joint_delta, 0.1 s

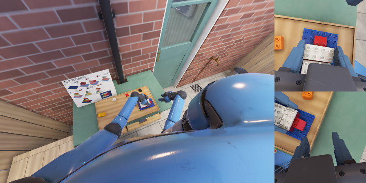R joints 48 -5 105 34 -92 -74, 409 -396 123, 50 28 -82, 50 -86 0, 50. L joints -45 29 51 32 -58 -60, 439 -279 80, -3 -60 -80, -100 5 0, 63. Torso joints 845. Base. Camera 95 -26 897, 50 -20 -84, -37 -93 0

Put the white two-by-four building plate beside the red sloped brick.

R501501499501500499500 L499502492501505499490 B500500500
